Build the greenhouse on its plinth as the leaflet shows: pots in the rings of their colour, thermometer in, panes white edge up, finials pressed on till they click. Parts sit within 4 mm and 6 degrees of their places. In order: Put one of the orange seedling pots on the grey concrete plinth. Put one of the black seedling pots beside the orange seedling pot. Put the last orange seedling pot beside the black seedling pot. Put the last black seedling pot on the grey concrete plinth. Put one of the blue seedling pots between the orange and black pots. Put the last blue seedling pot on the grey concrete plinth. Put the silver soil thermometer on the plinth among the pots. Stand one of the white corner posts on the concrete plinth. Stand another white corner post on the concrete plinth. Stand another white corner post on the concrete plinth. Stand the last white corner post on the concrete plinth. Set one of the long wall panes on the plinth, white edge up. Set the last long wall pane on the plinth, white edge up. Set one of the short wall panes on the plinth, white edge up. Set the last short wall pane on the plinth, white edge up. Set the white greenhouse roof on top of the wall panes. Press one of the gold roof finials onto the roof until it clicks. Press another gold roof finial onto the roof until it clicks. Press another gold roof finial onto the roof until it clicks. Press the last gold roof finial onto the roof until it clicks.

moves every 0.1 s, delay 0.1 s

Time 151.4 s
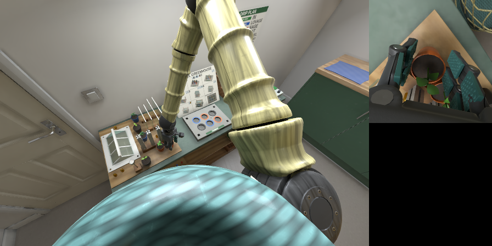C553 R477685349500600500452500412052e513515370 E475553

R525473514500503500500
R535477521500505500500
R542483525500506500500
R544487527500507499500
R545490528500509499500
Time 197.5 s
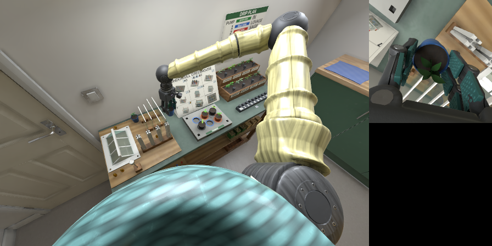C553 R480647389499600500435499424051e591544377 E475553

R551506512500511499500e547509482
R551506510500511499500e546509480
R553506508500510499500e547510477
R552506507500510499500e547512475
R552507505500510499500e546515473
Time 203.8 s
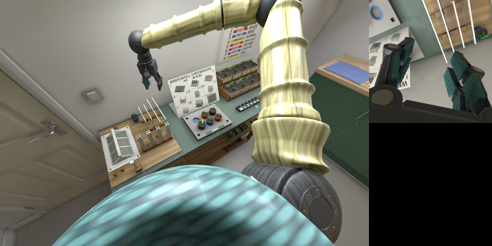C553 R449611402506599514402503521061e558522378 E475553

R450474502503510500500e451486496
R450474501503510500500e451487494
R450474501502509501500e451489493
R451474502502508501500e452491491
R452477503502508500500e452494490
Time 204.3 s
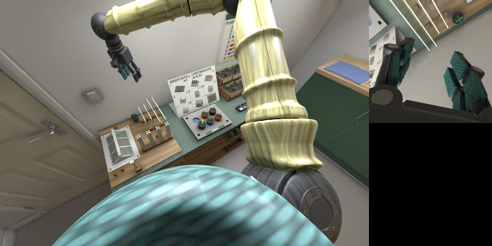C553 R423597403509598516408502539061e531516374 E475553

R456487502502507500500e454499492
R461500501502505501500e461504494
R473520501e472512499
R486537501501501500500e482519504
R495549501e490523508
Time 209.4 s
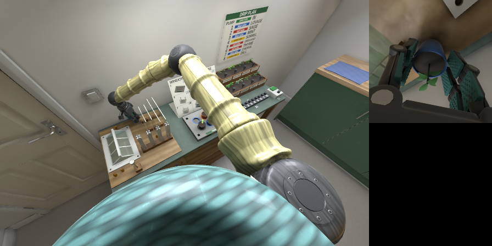C553 R402686404510598519412500548051e497565379 E475553

R501454500e513474502
R500446501e513467500
R499444501e511465498
R499444500e511468498
R500444500e511469497
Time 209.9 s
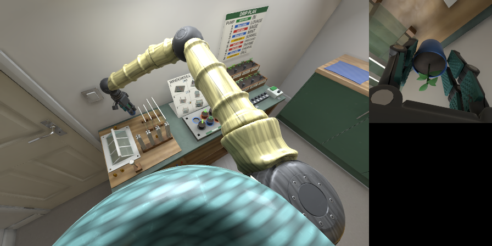C553 R402660405510598519412499548051e503548379 E475553

R500444500e510470496
R499445500e509471495
R500445500e510471494
R500444500e510473494
R499444500e508474493
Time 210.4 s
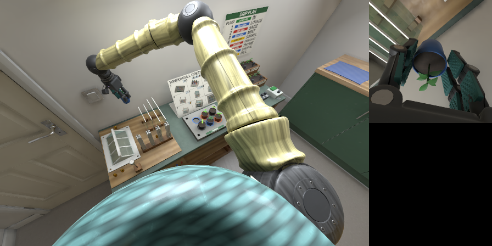C553 R402630405510598519412500548051e509532376 E475553

R499444500e506474492
R499445500e506474491
R501447500e507475491
R504453500500500500500e509478492
R510462499499499500500e514482495
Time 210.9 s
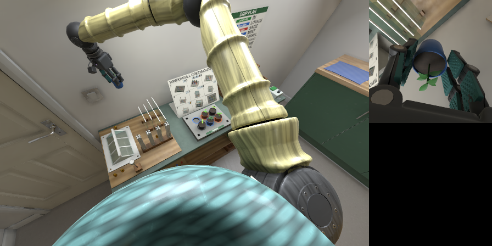C553 R402601405510598519412500548051e513519372 E475553

R524477499500497500500e526486500
R536493499500494500500e539492505
R546508499500492500500e547498508
R549518500499491500500e550503509
R549525499499489499500e549507508
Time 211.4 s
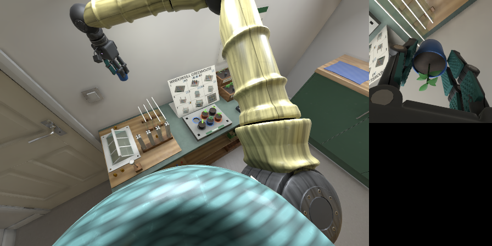C553 R419595404508598520408499539051e534515374 E475553

R547528498499489499500e547510507
R546529498500488500500e547512506
R546529499500488500500e548513505
R547530499500487500500e547515503
R546530498499487499500e547516501
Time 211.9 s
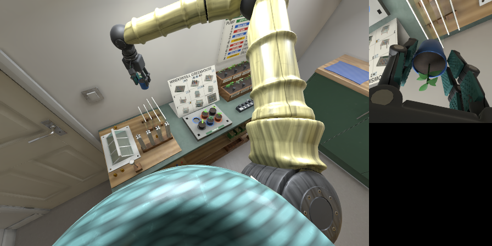C553 R445611404503598521402499518051e560522377 E475553

R546530498499487499500e547519500
R546529498500486500500e547517497
R546529498500486500500e547518495
R545530498500486500500e545521494
R544531498500487499500e546521492
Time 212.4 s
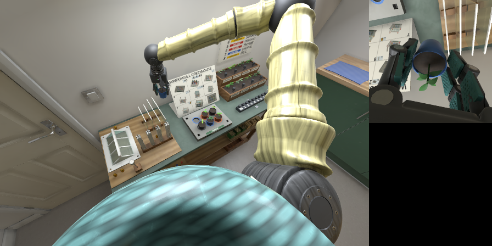C553 R469627403498598521400499492051e585532375 E475553

R544531498500487499500e544521490
R545531498500488499500e544522488
R544532498500489500500
R544534498500489500500
R543534498500490500500
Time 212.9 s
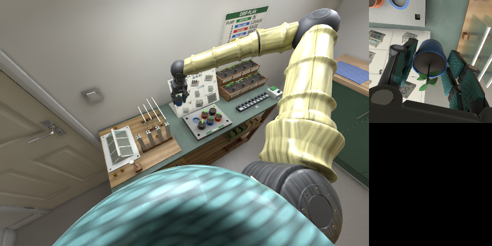C553 R493644402493598520405500469051e608544369 E475553

R542535498500491499500e536524484
R540536498500492499500e533525484
R537538498500493500500
R534539498500495500500
R526538498500497500500
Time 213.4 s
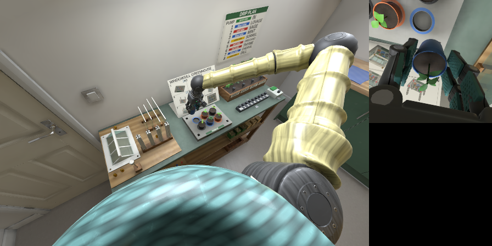C553 R515664401490598518411500454051e624556360 E475553

R516533499
R507524499e501511501
R502516499
R499507499
hold
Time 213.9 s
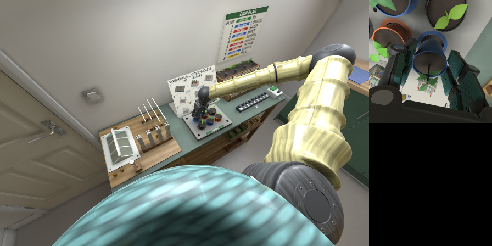C553 R521679401490598518412500453051e625561361 E475553

hold
R499499500500499500500
hold
hold
R499504500
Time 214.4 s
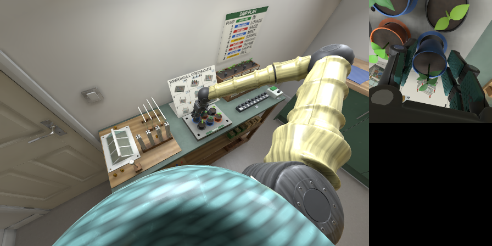C553 R521679401490598518412500452051e625561361 E475553

R499509500
R499512499
R499512499
R500510500
R500506500
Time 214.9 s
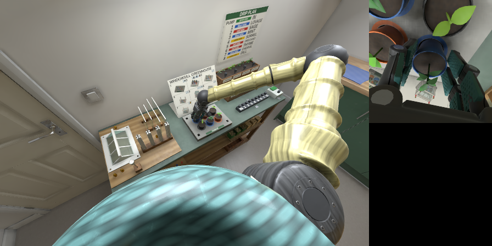C553 R520685401490598518412500452051e622562363 E475553

R501503499
R500501499
hold
hold
R499500500500500500510
R499500500500500500507
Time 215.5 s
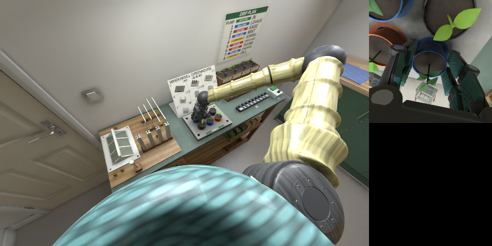C553 R521685401490598518412500452051e622562363 E475553

hold
R500499499
R500494499
R500486499
R499475500
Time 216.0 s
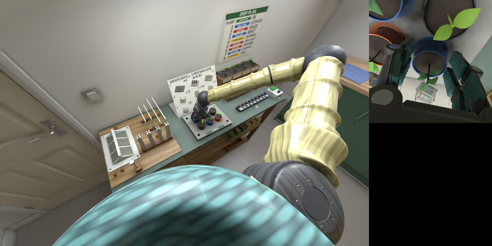C553 R521684401490598518412500452058e623561362 E475553

R499465500e513491489
R496463495e511492490
R491468486e506491494
R482475476499500499500e498490501
R475481465
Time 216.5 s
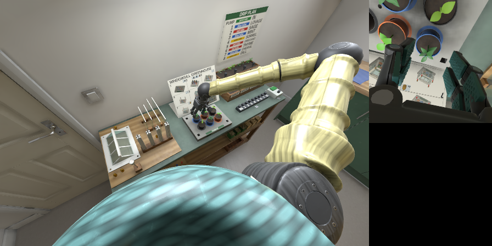C553 R518667397490598518412500453058e627557359 E475553

R471485458498500499500
R469487456498500499500
R467490455498500499490e470490519
R466492456497500499500e464491521
R465494456496500498500e460491523
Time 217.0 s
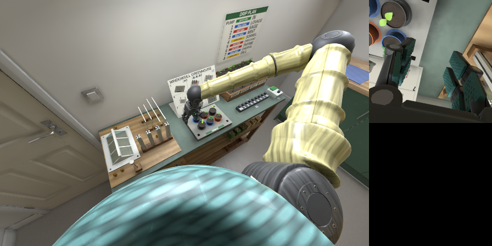C553 R503660375492598516412500453049e613551367 E475553

R464494457e454491523
R462495458497500499500e450492523
R461495460496500499500e445492521
R460496460496500499500e442494520
R459496462497500499500e441496518
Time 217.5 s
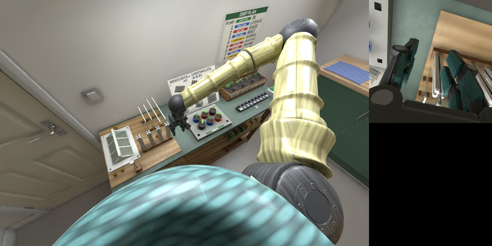C553 R483657352495599510412500453048e585546380 E475553

R458497464497500499500e438497515
R456498465496499499500e437499512
R455497466496500499500e438500509
R454498467497500499500e437502506
R454499469497500499500e437504502
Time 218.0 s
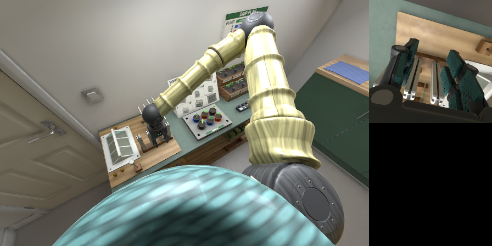C553 R460656333498600505412500453048e550545385 E475553

R453500470497500499500e439506500
R453502471e442508498
R453505472498500500500e443509495
R457508475498500500500e450511494
R464510480e459512494
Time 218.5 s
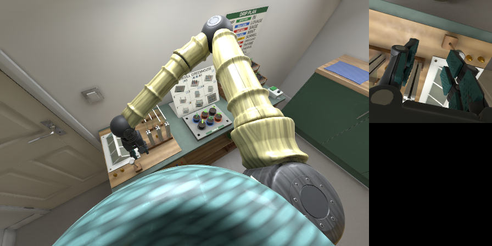C553 R435657318500600501412501453048e518549384 E475553

R476512486
R488513493
R496510498
hold
R500501501
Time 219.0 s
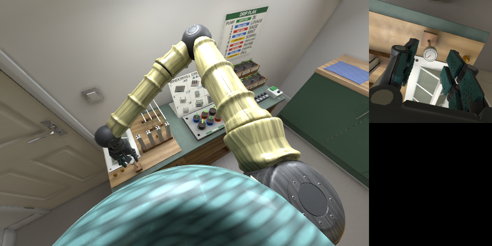C553 R426663313500600501412500453048e509553382 E475553

hold
R500500500
R499503500499500499500
R498508502499500498500
R497514503499500496500e493512500
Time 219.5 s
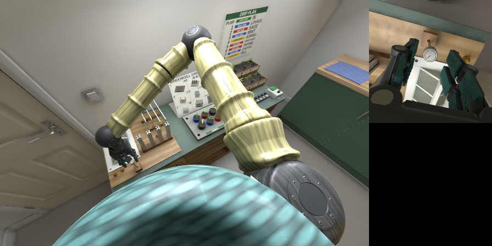C553 R426665313501600500412501453048e508554382 E475553

R498519502499500495500e490515499
R499519501499499496500e491513499
R500514500e494509499
R500507500500500499500e496504499
Re499501500
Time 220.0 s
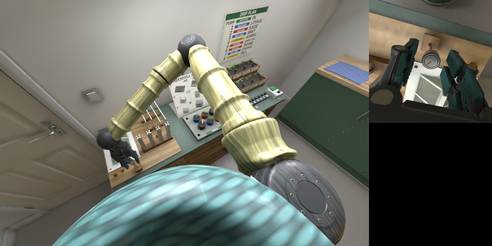C553 R426673314507600498412506452048e504560381 E475553

R500500499
R500500499500500500470
hold
hold
hold
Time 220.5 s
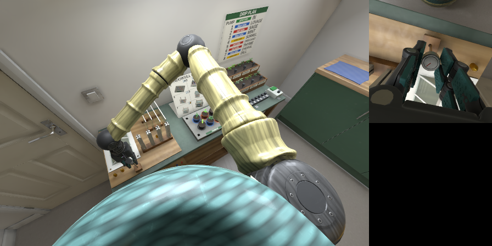C553 R426673314507600498412506452024e504560381 E475553

R499498500
R499491500
R499482501e506489501
R502473503500500500490e512484502
R508469507e517480502
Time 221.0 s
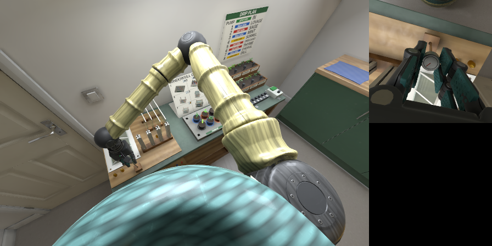C553 R426666314507600498412506452024e507556382 E475553

R520470516e533477506
R532474525500500500500e547481508
R540478530e556484508
R542482531500500500500e559486506
R542485532e559488503
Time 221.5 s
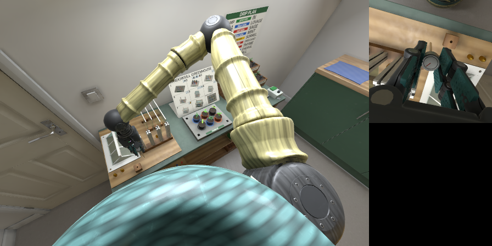C553 R442652327506600498412505452024e532546385 E475553

R542487532500500500500e563490501
R542488533e562492498
R544490533501500500500e563495495
R544490533e563496492
R543491532501500500500e562498489
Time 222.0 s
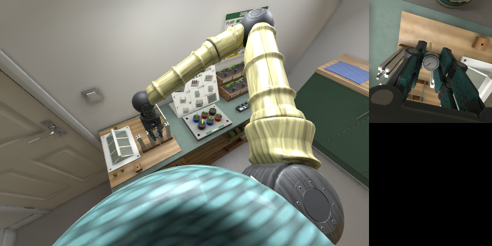C553 R465646344505600499412504452024e566542383 E475553

R542491533500500500500e561500486
R543492534500500500500e560502483
R543492534e559503481
R543493533501500500500e556507479
R543493533501500500500
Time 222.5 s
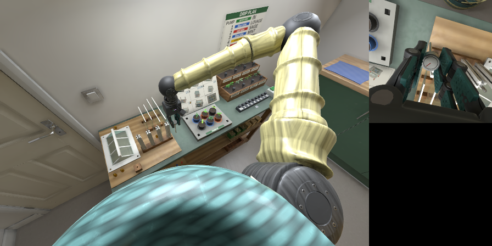C553 R488642362503600499412502452024e599544373 E475553

R543492533501500500500
R542492533501500500500e548509474
R543492533e547512473
R543493533500500500500e540514474
R542493533e538513474
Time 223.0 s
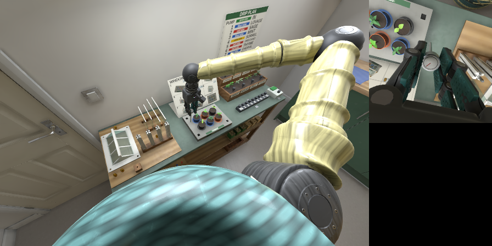C553 R512638380501600499412501452024e625550359 E475553

R543495533501501500500
R544497533501501500500
R543501534501500500500
R542507533
R540516531501500500500
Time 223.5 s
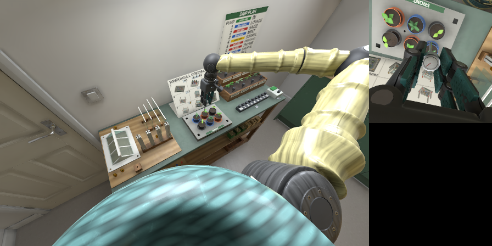C553 R535637397500600499412500453024e641557346 E475553

R536526528e513517488
R529537522
R521544516
R512542510
R505536504
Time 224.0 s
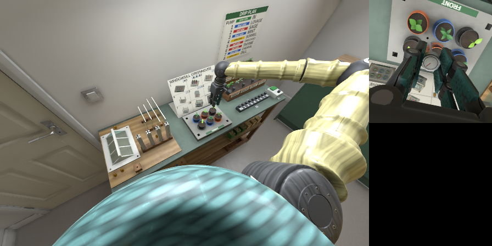C553 R549656408500600499412499453024e644564343 E475553

R501526501
R500517500
R498507500
hold
hold
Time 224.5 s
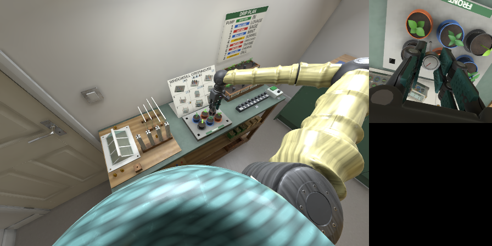C553 R549665408500600500412500453024e642564345 E475553

hold
hold
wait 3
R499503499
R499506500
R499507500
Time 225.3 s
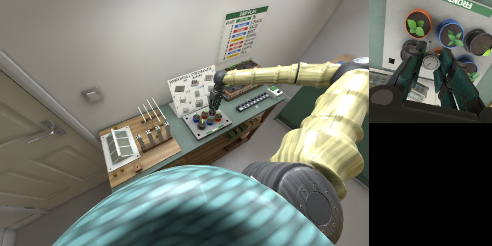C553 R549666408500600500412500453024e641564346 E475553

R500506500
hold
hold
R499500499
hold
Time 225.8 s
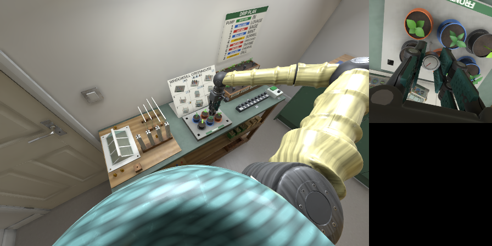C553 R549668409500600500412500453024e641564347 E475553

hold
hold
R500505499
R499510499
R499512499e499505502
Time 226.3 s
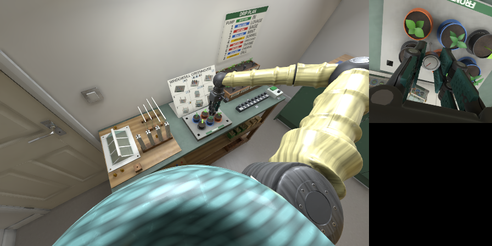C553 R549670408500600500412500453024e640565347 E475553

R499509500500500500514
R500505499
hold
R500499499
R499498500
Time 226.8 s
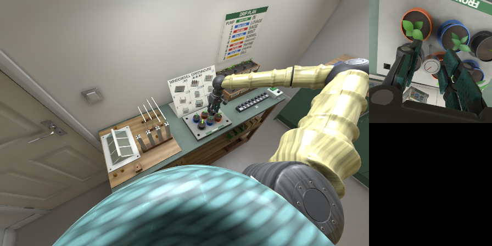C553 R549673408500600500412500453038e640566348 E475553

R499491500
R498482499
R493474496
R486470492
R474471487
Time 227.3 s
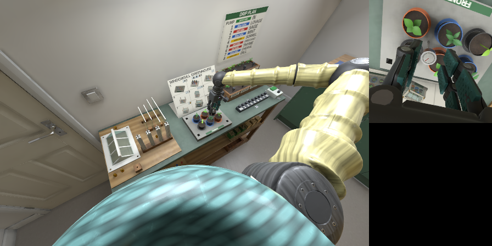C553 R546663407500600500412500453038e641564346 E475553

R463475481500500500504
R456478477e481488517
R454481475e477489520
R454483475499499500500e473486522
R453485476e471485523
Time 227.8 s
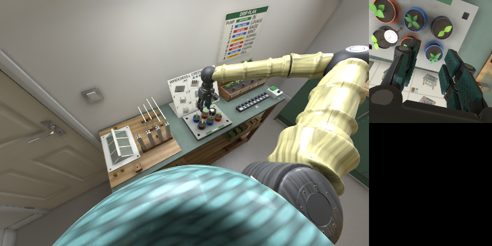C553 R524652395500600500412500452042e631557355 E475553

R453485476500499500500e468485523
R452486475e464486524
R452487475
R452488475499499501500
R452489474e459486521
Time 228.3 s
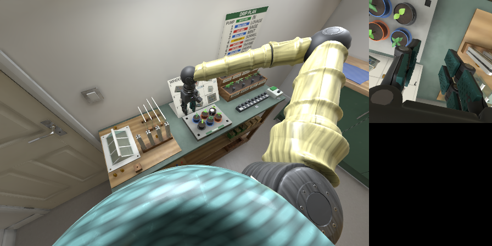C553 R499645382500600500413500451042e611548368 E475553

R452490474e456487520
R452493475500499500500e454489520
R454495476e454491518
R460501478e458494515
R469506483e466500512
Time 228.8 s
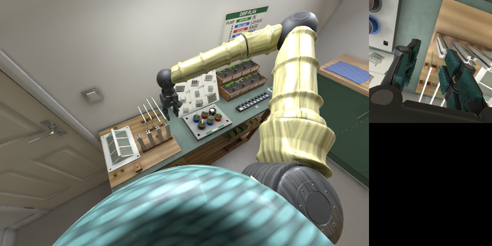C553 R475641369501600500413501450042e587542378 E475553

R482510490e479503508
R493511496
R499507499
hold
hold
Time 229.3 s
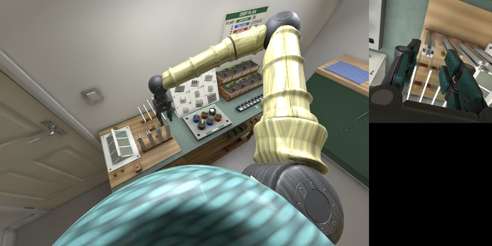C553 R470646366500600500413500450042e580544380 E475553

hold
R500507501
R501516502
R501527502e495514504
R500534502e496519506
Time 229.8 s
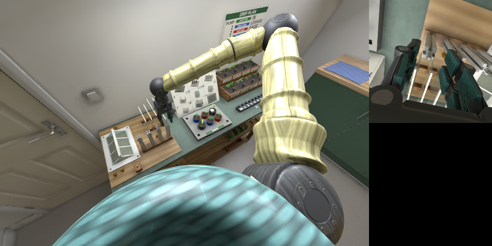C553 R470652367500600500413500450042e579547382 E475553

R501534501e493519505
R501528500e494514504
R500520499e496511503
R500512500
R500507499
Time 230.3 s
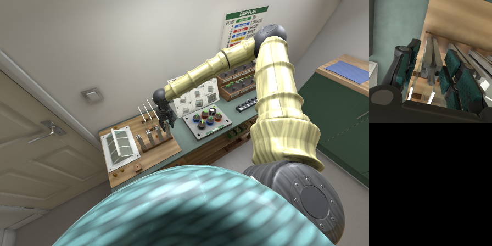C553 R471666367500600500413500450042e576554384 E475553

R499502499
hold
R499499500500500500472
hold
hold
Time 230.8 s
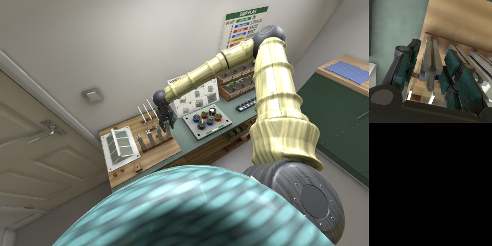C553 R470666367500600500413500450026e576554384 E475553

hold
R500499500
R500491500
R500480500
R504468503e514485494
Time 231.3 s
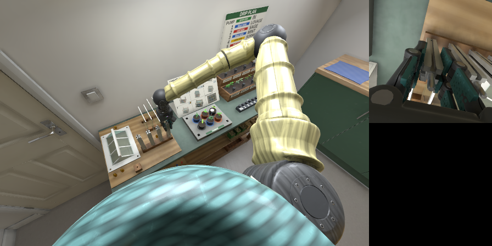C553 R470662367500600500413500450023e577551383 E475553

R510460508e523482490
R521461517500501500500e534483486
R531466525e542489483
R537473530e547494481
R540478532e545498480
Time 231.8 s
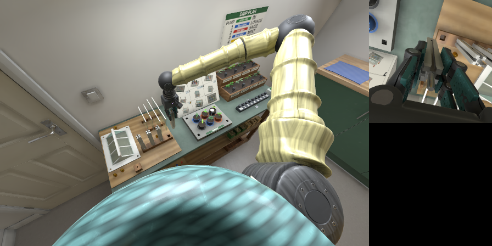C553 R483643378499600500413500451023e596545375 E475553

R541482532e542502480
R541485533e540504480
R542487534e537506480
R542488534e534506480
R543490534e530507481
